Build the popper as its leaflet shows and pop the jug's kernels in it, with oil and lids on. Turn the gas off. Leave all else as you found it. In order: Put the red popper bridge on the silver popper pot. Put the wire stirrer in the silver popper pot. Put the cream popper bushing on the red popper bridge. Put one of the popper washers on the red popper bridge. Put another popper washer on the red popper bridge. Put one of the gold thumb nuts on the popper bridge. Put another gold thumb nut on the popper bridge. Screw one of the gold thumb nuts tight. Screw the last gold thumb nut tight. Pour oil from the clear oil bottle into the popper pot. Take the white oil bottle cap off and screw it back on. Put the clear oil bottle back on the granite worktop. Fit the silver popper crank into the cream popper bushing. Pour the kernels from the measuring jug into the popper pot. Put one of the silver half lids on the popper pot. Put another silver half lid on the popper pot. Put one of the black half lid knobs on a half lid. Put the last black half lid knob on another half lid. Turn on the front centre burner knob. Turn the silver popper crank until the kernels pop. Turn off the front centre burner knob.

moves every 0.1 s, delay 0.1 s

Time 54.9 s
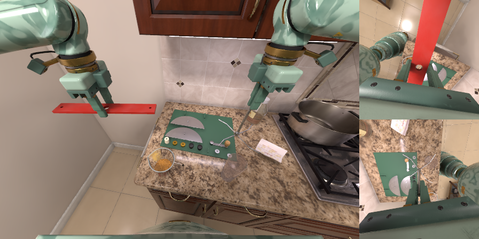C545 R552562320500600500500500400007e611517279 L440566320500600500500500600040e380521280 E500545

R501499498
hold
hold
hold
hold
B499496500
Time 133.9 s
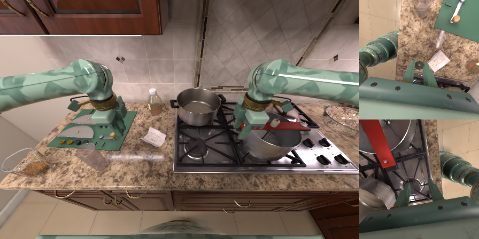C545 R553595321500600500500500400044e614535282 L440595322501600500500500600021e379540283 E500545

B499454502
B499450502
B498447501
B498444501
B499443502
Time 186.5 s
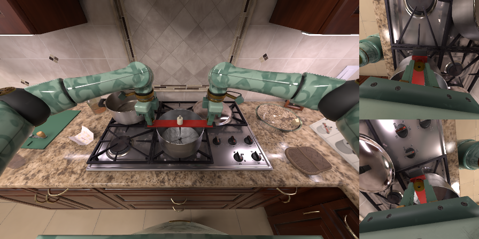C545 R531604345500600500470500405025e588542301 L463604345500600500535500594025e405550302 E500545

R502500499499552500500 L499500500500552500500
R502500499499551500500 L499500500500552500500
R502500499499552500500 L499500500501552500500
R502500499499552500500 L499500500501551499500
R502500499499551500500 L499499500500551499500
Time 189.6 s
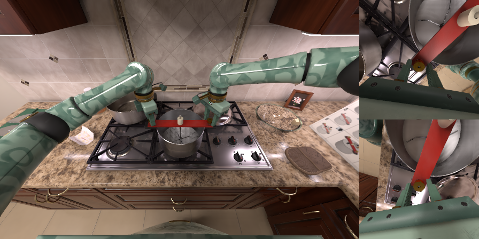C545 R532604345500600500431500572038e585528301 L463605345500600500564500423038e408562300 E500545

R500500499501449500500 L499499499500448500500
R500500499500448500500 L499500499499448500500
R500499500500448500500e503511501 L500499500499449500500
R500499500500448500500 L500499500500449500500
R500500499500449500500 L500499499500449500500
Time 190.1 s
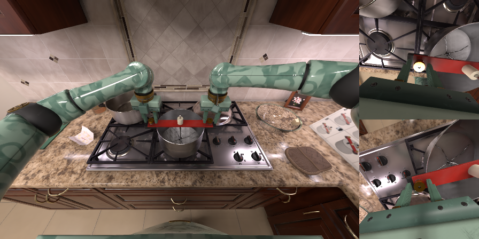C545 R532604345499600500401500485038e587535301 L463604345500600500600500509038e406556301 E500545

R499500499501448500500 L500499499500448500500
R500500499501448500500 L500500499500448500500
R500500500500448499500 L500500500500448500500
R500500500500449499500 L500499500499448500500
R499499500501448500500 L499499499499448500500
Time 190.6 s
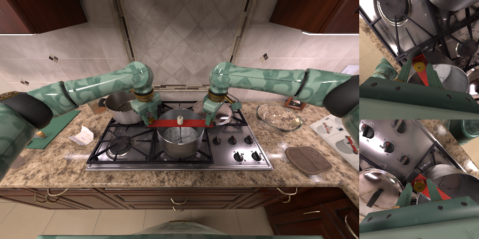C545 R532604345500600500456500410038e588542301 L463604345500600500550500587038e405549302 E500545

R500499499501448500500 L500499499500449500500
R500500499500449500500 L500499499500449500500
R500500499500449500500 L500500499500448500500
R499500500501448500500 L500500500500448500500
R500500500501448500500 L500499500500448500500
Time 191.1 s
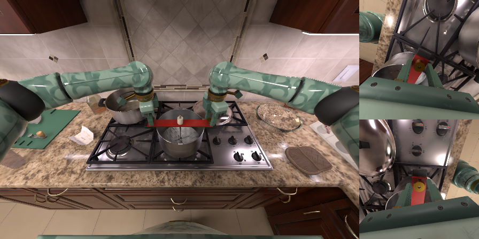C545 R532604345500600500548500412038e589549300 L463604345500600500457500590038e405542302 E500545

R500499499501448500500 L500499499499448500500
R500499499501449500500 L500499499499449500500
R500500500501449499500 L500499500500449500500
R500500500500448499500 L500499500500448500500
R500499499500448500500 L500500499500448500500
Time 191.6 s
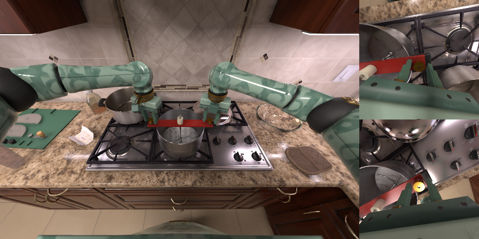C545 R532604345500600500599500488038e588555300 L463604345500600500402500517038e407535302 E500545

R499499499500448500500 L500499499500448500500
R500500499501449500500 L500499499500449500500
R500500500501448500500 L500499499500448500500
R500500500501448500500 L500500500500448500500
R500499500500448500500 L500499500500448500500
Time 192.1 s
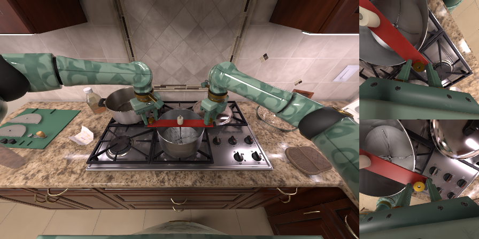C545 R532604345500600500566500575038e586562299 L463604345500600500429500429038e409527301 E500545

R500499499500460500500 L499499500500460500500
R500500499500481500500 L500499499500481500500
hold
hold
R500499500501500500462 L500500500500500500462
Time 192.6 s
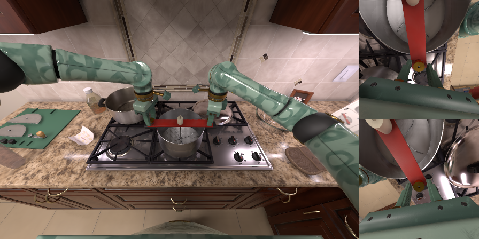C545 R532604345499600500526500597038e585564299 L463604345500600500469500405038e411524301 E500545

hold
R500500499500500500500
hold
R500500499500504500500 L500500499501504500500
R500500499500521500500 L500500499501522500500
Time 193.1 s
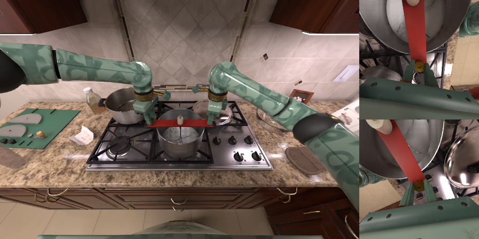C545 R532604345499600500526500597026e586564299 L463604345500600500468500405024e411525301 E500545

R500500499499540500500 L500500499500541500500
R500500499499550500500 L500500499500549499500
R500500499499552500500 L500500499500552499500
R500500499499552500500 L500500499500552499500
R500500499499552501500 L500500499500552499500
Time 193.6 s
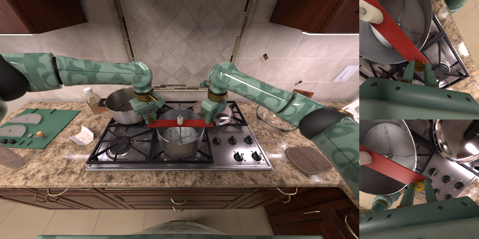C545 R532604345500600501586499550026e587558300 L463604345500600500411500455024e408532302 E500545

R500500499499552501500 L500500499500551499500
R500500499499551501500 L500500499500551499500
R500500499499551501500 L500500499500552499500
R500500499499552501500 L500500499500552499500
R500500499499552501500 L500500500500552499500
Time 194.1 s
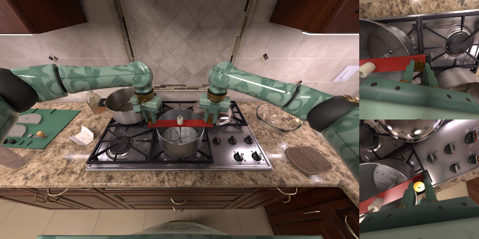C545 R532604345501600501591500458026e588551301 L463604345500600500412500547024e406540302 E500545

R500500499500552501500 L500500500500552499500
R500500499500552501500 L500500500500552499500
R500500499500551501500 L500500499500551499500
R500500499500552501500 L500500499500552499500
R500500499500552501500 L500500499500552499500
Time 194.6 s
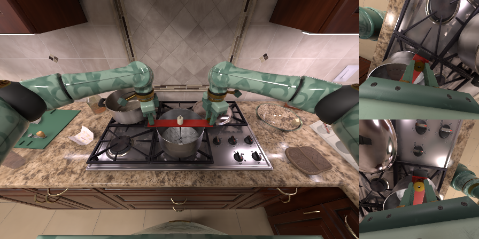C545 R532604345500600500518500402026e588544301 L463604345500600500488500599024e405547302 E500545

R500500499500551501500 L500500499500551499500
R500500499500552501500 L500500500500552499500
R500501499500552500500 L500500500500552500500
R500501499500551500500 L500500499500552500500
R500501499499551501500 L500500499500551500500
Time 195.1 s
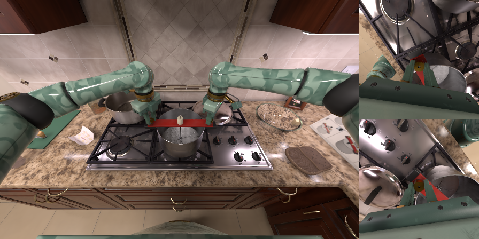C545 R532604345500600501429500429026e588537301 L463604345500600500575500566024e406553301 E500545

R500501499499552501500 L500500499500551500500
R501501499500552501500 L500499500500552500500
R501501499500551501500 L500499500500552500500
R501501499499552501500 L500500500500552500500
R500501499499552501500 L500500499500552499500
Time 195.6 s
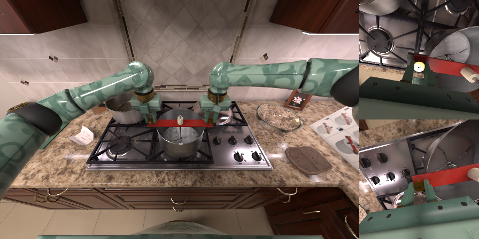C545 R532604345500600501401500517026e586531301 L463604345500600500597500477024e407560301 E500545

R501501499500551500500 L500500499500552499500
R501501499500551500500 L501499499501551500500
R501501499500552500500 L501499499501552499500
R501501499500549500500 L501499499500549499500
R501501499500531500500 L501499500500531499500
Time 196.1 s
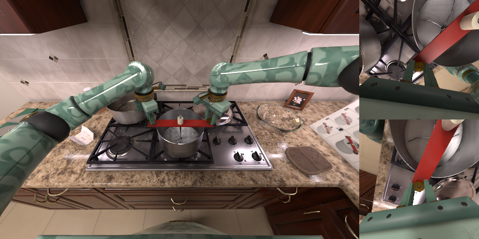C545 R532604345500600500457500590026e583523300 L463604345500600500538500407024e409566300 E500545

hold
hold
L501499499500500500500
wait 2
R501501499500500500513 L501499499500500499514
hold
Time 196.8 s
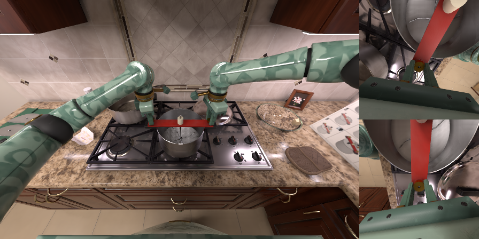C545 R532604345500600500474500597026e582523300 L463604345500600500520500402024e410567300 E500545

L500499499500500500500
hold
R499499500500488500500 L500500500500488500500
R499499500500467500500 L500500500500468500500
R500499500500453500500 L500500499500454500500
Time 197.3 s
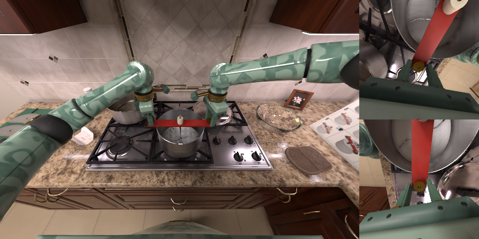C545 R532604345500600500462500593039e583525300 L463604345500600500533500405038e409565300 E500545

R501499500500449500500 L500499499500449500500
R500500499501448500500 L500499499500448500500
R499500499501448500500 L500499500500448500500e498490501
R500500499500448500500 L500500500500448500500
R500500500500449500500 L500500499499448500500
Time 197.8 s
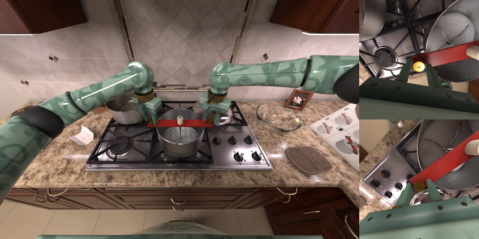C545 R532605345500600501403500523039e587533301 L463605345500600500596500471038e407559301 E500545

R500500500500448500500 L499499500500448500500
R500499499500448500500 L500499500500449500500
R500499499500448500500 L500499499500449500500
R500500499501449500500e502510500 L500499499500448500500
R500500500501449500500 L500500499500448500500
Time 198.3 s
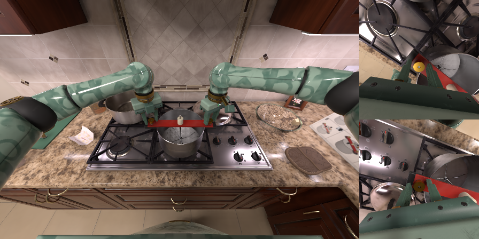C545 R532605345499600500425499434039e588540301 L463605345500600500579500562038e405552301 E500545

R499500500501448500500 L500500499499448500500
R500500500500448499500 L499499500499449500500
R500499499501448499500 L500499500500448500500
R500499499501449500500 L500499499500448500500
R500500499500449500500 L500499499500448500500
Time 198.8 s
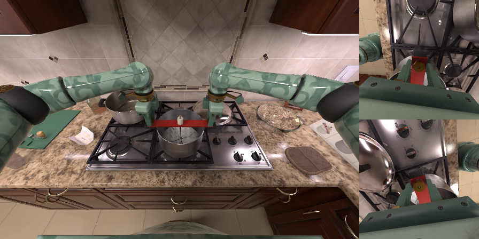C545 R532605345500600501511501401039e589546300 L463605345500600500494500600038e405545302 E500545

R500500500500448500500 L500499499500448500500
R499500500501448500500 L500500500500448500500
R500500500501449500500 L499500500500449500500
R500499499501448500500 L500499499500449500500
R500499499501448500500 L500499499500449499500
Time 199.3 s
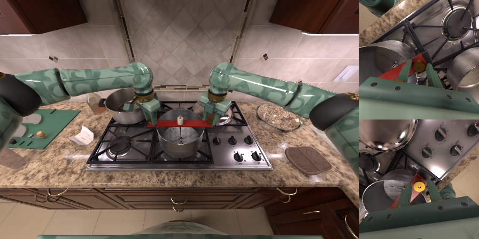C545 R532605345499600500588501452039e589553300 L463605345500600500415500553038e406538302 E500545

R500500499501448499500 L500499499500448499500
R499500500500449499500 L500499499499448500500
R499499500500449500500 L500499500499449500500
R500500499500448500500 L500500500500449500500
R501500499501448500500 L500500499500448500500
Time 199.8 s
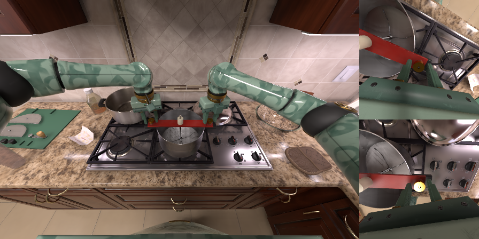C545 R532605345500600500590500544039e587559300 L463605345500600500408500461038e408531302 E500545

R500500499501449500500 L500499499500448500500
R500499500501448500500 L500499500500448500500
R500499500500459500500 L500499500500459500500
R500500499500480500500 L500499500500480500500
R499500499
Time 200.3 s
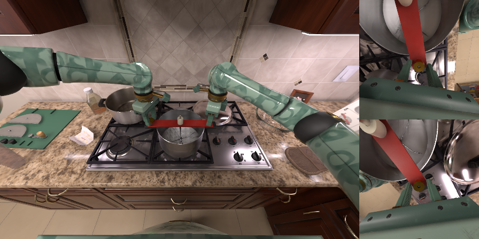C545 R532605345500600500527500596039e586564299 L463605345500600500468500405038e410525301 E500545

hold
R500499500500500500462 L500500499500501500462
hold
L500499499500500500500
R500500499
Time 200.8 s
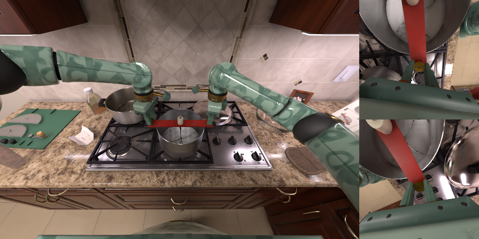C545 R532605345499600500525500597024e586564299 L463605345500600500469500405026e410525301 E500545

R500500499500504500500 L500499499500503500500
R500500499500522500500 L500499499500522500500
R500500499500541500500 L500499499500541500500
R500500499499550500500 L500499499500550500500
R500500499499552500500 L500499499500552500500
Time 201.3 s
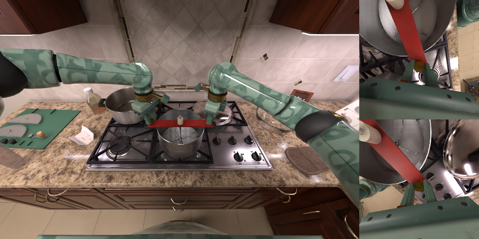C545 R532605345500600501562500579024e587561299 L463605345500600500434500425025e409530302 E500545

R500500499499552500500 L500499500500552500500
R500500499499553500500 L500499500500553500500
R500500499499552501500 L500499500500552500500
R500500499499552501500 L500499499500552499500
R500500499499553501500 L500499499500552499500
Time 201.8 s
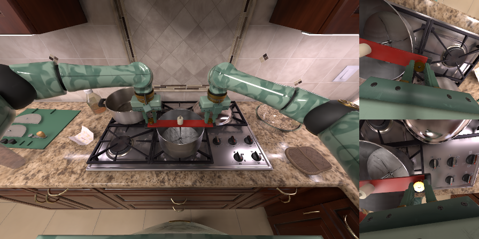C545 R532605345500600501600500494024e588553300 L463605345500600500401500512025e406537302 E500545

R500500498499552501500 L500499499500552499500
R500500498499553501500 L500499499500553499500
R500500499499553501500 L500499499500553499500
R500500499500553501500 L500499499500553499500
R500500499500553501500 L500499499500553499500
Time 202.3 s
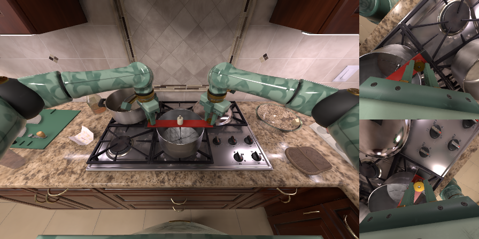C545 R532605345501600500552500414024e588547301 L463605345500600500453500589025e405545302 E500545

R500500499500553501500 L500499499500553500500
R500500500500553501500 L501499498500553500500
R500501500500555501500 L501499498500554500500
R500501500500552500500 L501500497500550500500
R500500500500535500500 L501500497500533500500
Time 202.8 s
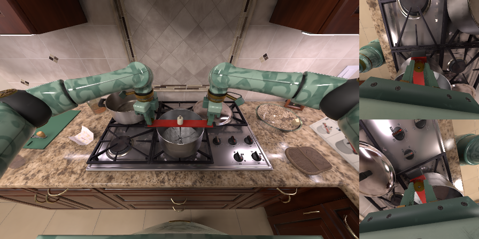C545 R532605345500600500461500408026e588541301 L463605345500600500545500589024e405551301 E500545

hold
hold
hold
R501500500500502500518 L501500497499504500519
hold
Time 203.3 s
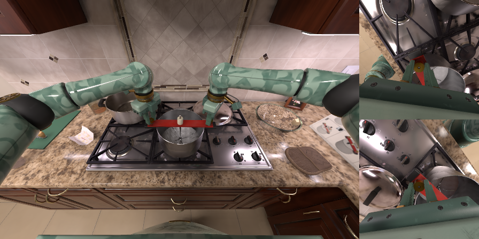C545 R532605345500600500444500417026e588540301 L463605345500600501560500580026e406552301 E500545

hold
hold
R500490499501497500500 L499490498500497500500
R501474497501492500500 L498474496500491500500
R509470488500487500500 L489470488500486500500
